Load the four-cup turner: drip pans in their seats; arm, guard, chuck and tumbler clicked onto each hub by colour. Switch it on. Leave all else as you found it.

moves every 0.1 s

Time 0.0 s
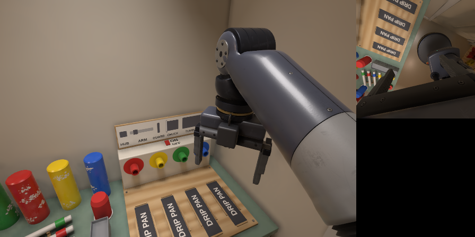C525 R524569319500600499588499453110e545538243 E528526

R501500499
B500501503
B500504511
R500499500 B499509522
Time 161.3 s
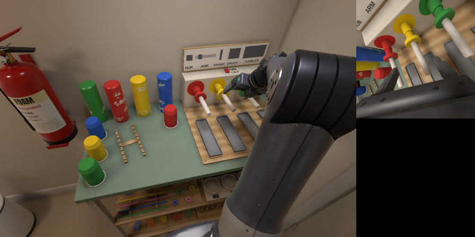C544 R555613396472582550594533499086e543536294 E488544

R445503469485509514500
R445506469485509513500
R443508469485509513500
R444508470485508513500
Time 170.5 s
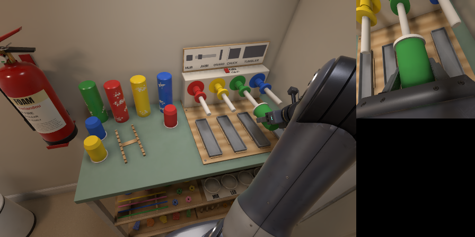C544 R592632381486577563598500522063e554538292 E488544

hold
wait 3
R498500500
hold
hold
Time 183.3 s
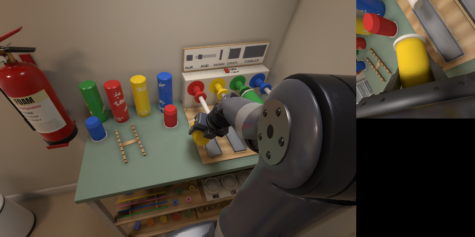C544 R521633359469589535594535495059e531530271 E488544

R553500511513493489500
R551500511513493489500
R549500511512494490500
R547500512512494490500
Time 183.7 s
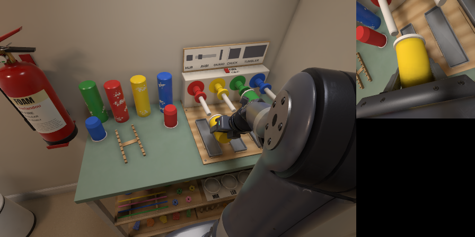C544 R540633363477585547597522508059e533530272 E488544

R546499514512494490500
R541499514510495491500
R535498514509496492500
R527498513507497493500
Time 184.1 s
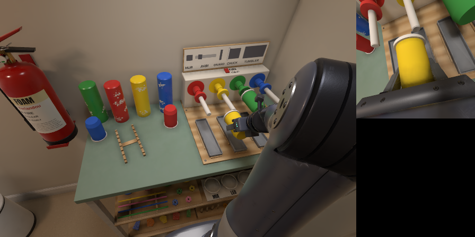C544 R559633370484579559598506519059e537531278 E488544

R521498513506498494500
R514498512504498496500
R506499508502499498500
R502499504
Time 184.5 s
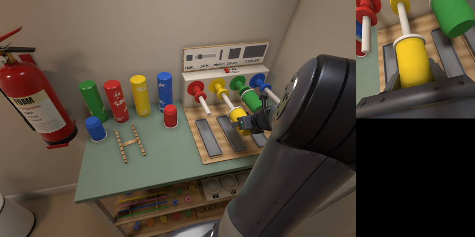C544 R563632374486577563598500521059e540532281 E488544

hold
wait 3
R499500501
R498500501
hold
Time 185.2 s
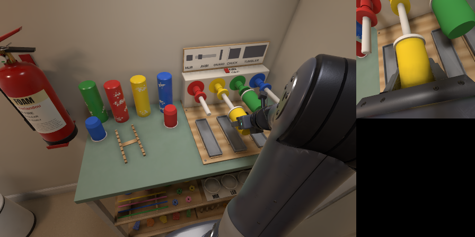C544 R563632374486577563598500521059e540532281 E488544

hold
hold
R500501501
R499502503
R499501505
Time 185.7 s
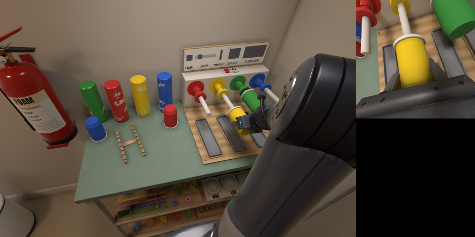C544 R563633375486577563598500521059e540532282 E488544

R499500506
R499500507
R499499507
R498499508
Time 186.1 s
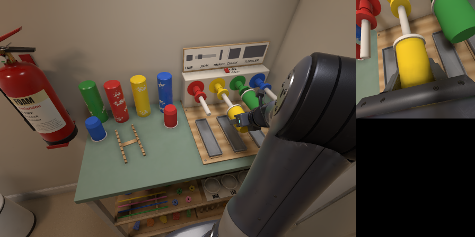C544 R562633379486577563598500521059e541533284 E488544

R497500509
R497500511
R497499513
R496499517
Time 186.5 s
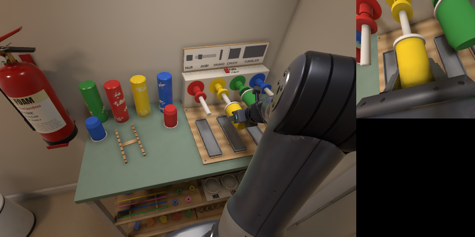C544 R561633384486577563598500521059e541534287 E488544

R495499522
R495499524
R495500525500499500500
R495499522
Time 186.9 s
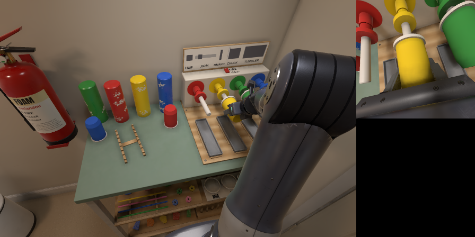C544 R559633393486577562598500522059e542536294 E488544

R496499519
R497499514
R497499511
R498499507
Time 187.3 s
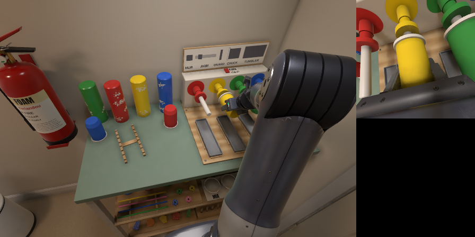C544 R557633400486577562598500522059e543538299 E488544

R499499504
hold
hold
R500499500
R500500498
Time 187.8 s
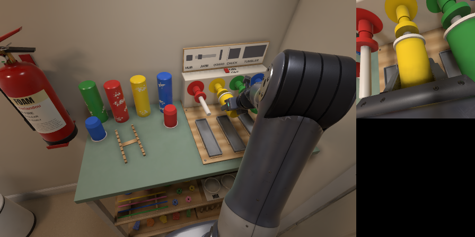C544 R557633400486577562598500522059e543538299 E488544

R500500497
hold
hold
R500499499500500500500
hold
